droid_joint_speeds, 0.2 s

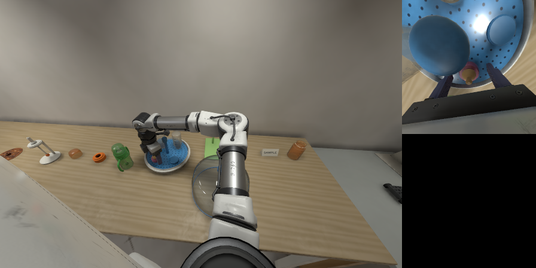R joints -9 99 -99 95 -82 80 -57, 544 446 47, 1 0 -100, -36 -93 0, 78. Torso joints 613. Base. Head 26 41. Camera 246 37 593, 68 33 -65, 44 -90 0

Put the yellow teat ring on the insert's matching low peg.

[0.02, 0.15, 0.17, -0.01, 0.17, 0.15, -0.03, 0.29, 0.000, 0.000, 0.000, 0.00, 0.00, 0.00]
